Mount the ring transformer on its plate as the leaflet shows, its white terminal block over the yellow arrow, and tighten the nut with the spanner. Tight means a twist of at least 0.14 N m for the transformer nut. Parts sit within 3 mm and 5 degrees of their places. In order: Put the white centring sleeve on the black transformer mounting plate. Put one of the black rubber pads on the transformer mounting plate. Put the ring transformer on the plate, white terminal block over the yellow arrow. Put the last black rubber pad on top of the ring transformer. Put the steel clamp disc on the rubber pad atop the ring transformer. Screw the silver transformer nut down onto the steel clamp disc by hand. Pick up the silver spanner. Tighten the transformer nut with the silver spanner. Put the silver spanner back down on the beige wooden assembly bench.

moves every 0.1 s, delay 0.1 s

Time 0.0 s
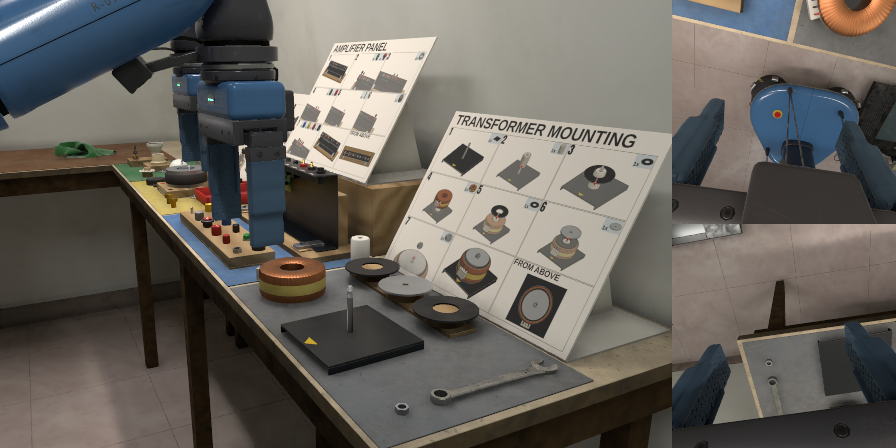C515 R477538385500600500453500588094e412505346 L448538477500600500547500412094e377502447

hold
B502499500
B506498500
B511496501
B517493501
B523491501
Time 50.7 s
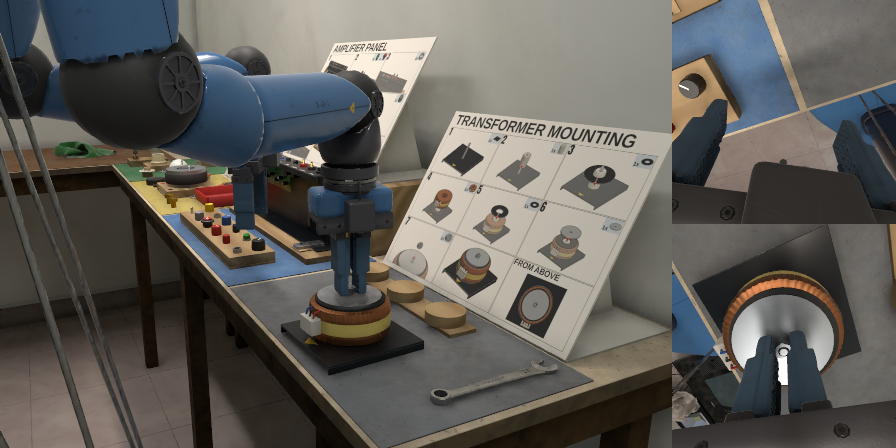C515 R503571430500600500598500520013e462504362 L465563488500600500491500400090e399505442

R499500500500534500500
R500500500500519500500
R500500500500506500500
hold
hold
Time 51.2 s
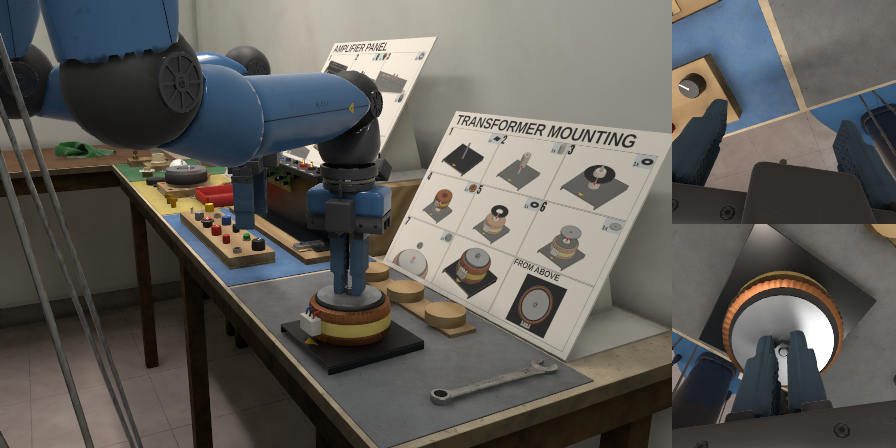C515 R502571430500600500595500468013e462504362 L464563488500600500491500400090e399505442

R500500500500500501508
hold
hold
hold
R500499501500493500500
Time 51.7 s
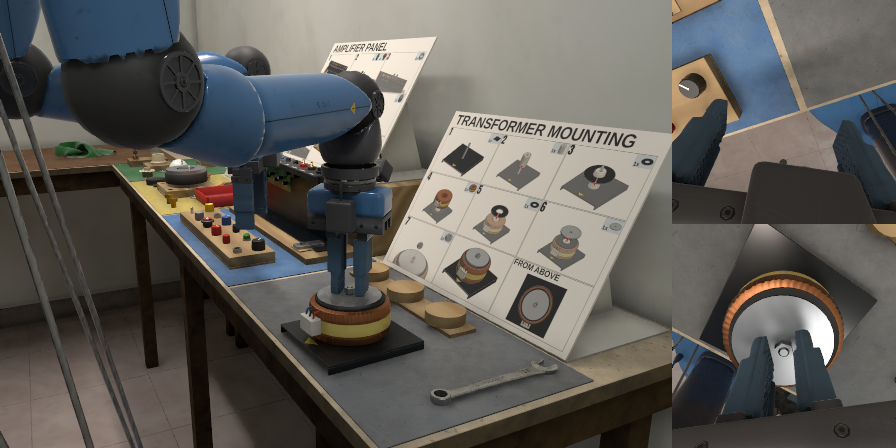C515 R502572430500600500595500468021e462504362 L464563488500600500491500400090e399505442

R500499500500480500500
R500500500500466500500
R500500500500454500500
R500500500501447500500
R500499500501444500500
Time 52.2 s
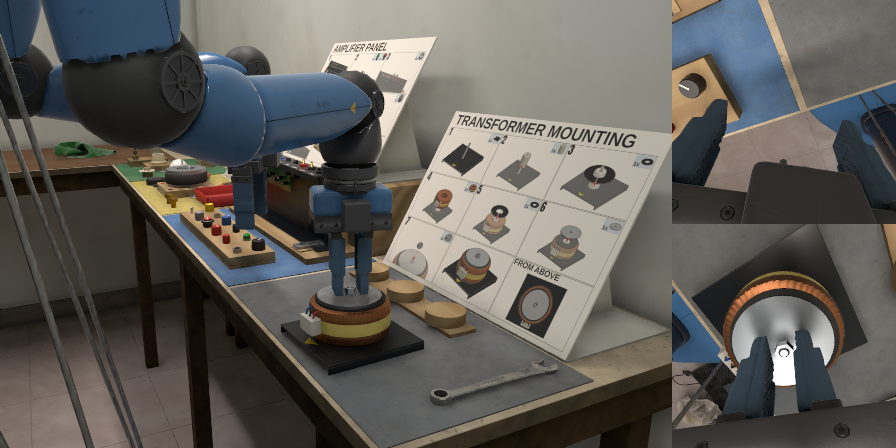C515 R502571431500600500596500527021e462504362 L464563488500600500491500400090e399505442

R500499500500444500500
R499500500500445500500
R499500500500444500500
R500500500500444500500
R500500500500444500500
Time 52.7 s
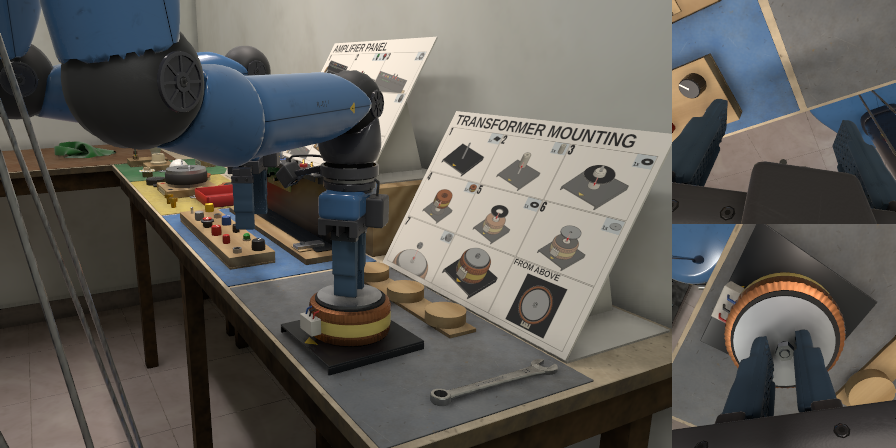C515 R502571431500600500511500599021e462504362 L464563488500600500491500400090e399505442

R500500499500444500500
R500499499500445500500
R500499500500445500500
R500500500500444500500
R500500500500444500500
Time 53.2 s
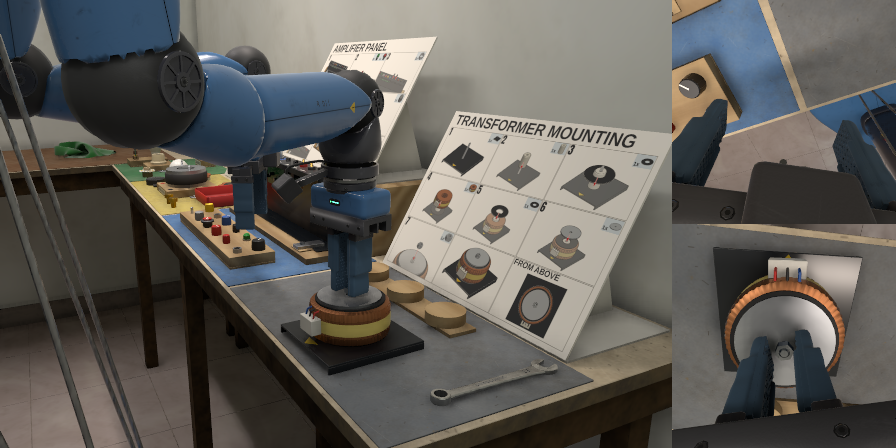C515 R502571430500600500418500557021e462504362 L464563488500600500491500400090e399505442

R500500500500445500500
R500499500500445500500
R500499500500444500500
R500500500500444500500
R500500500500444500500
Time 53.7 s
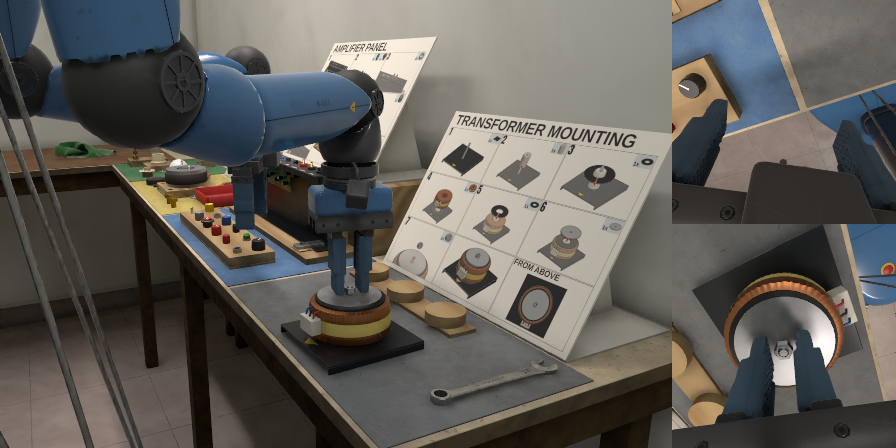C515 R502571430500600500407500464021e462504362 L464563488500600500491500400090e399505442

R500499500500444500500
R500499500500445500500
R500500500500445500500
R500500500500450500500
R500500500501459500500
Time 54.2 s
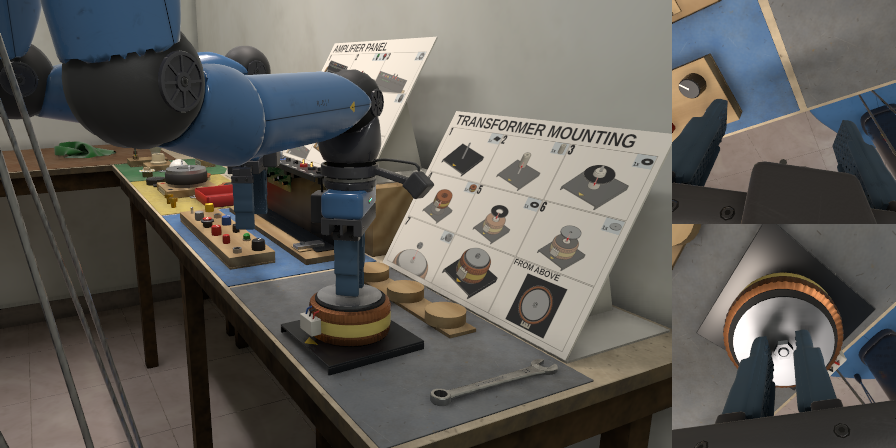C515 R502571431500600500486500401021e462504362 L464563488500600500491500400090e399505442

R500500500501472500500
R499500499500488500500
hold
R500499500500500500500
hold
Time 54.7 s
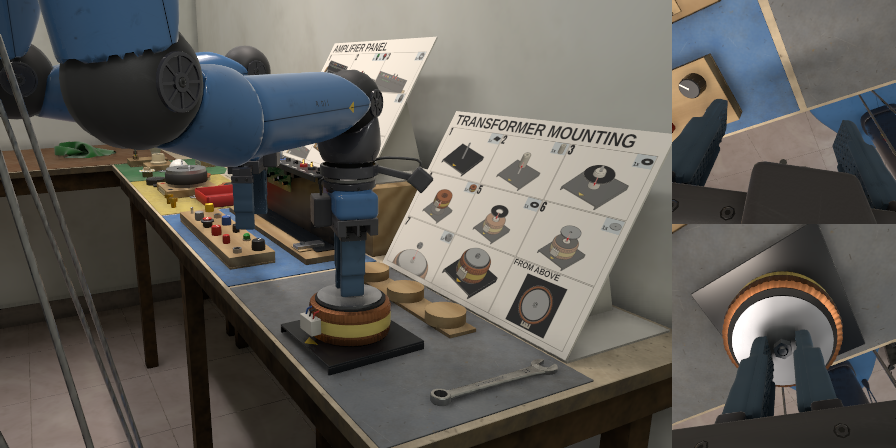C515 R502571430500600500520500402021e462504362 L464563488500600500491500400090e399505442

hold
R500500500500500500489
hold
hold
hold
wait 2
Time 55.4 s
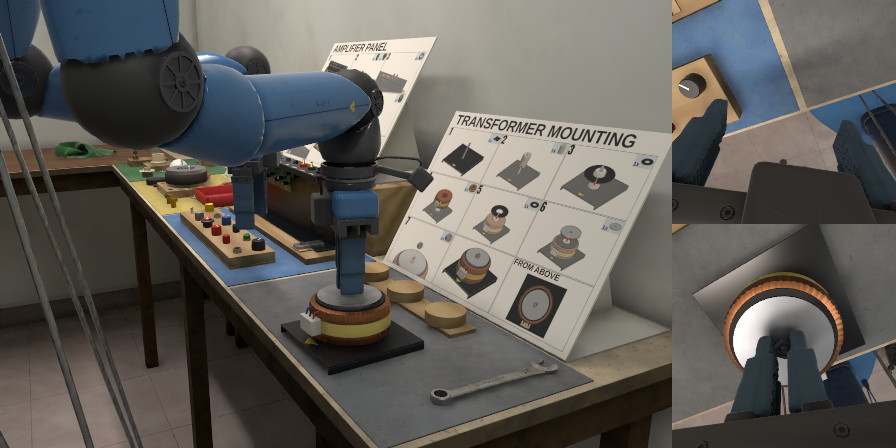C515 R502571431500600500520500402013e462504362 L464563488500600500491500400090e399505442

R500500500500507500500
R500500500500520500500
R500500500500534500500
R500500500500546500500
R500500500500553500500
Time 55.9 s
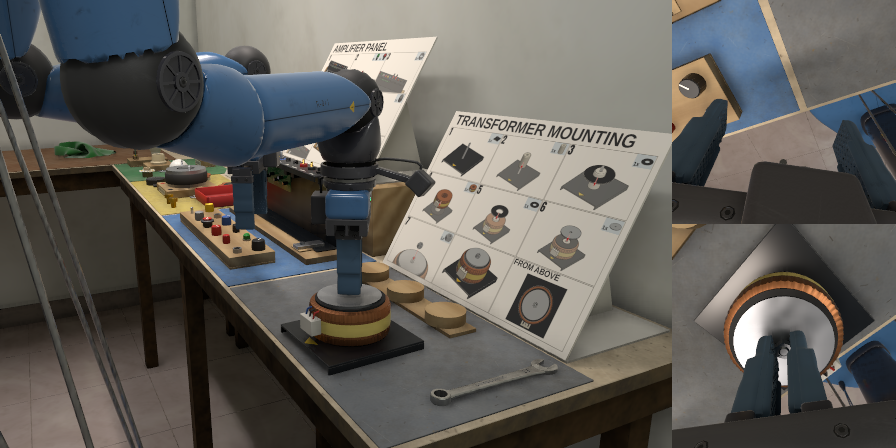C515 R502571431500600500471500404013e462504362 L464563488500600500491500400090e399505442

R500500500500556500500
R500500499500556500500
R500500499500555500500
R500500499500556500500
R500500499500556500500
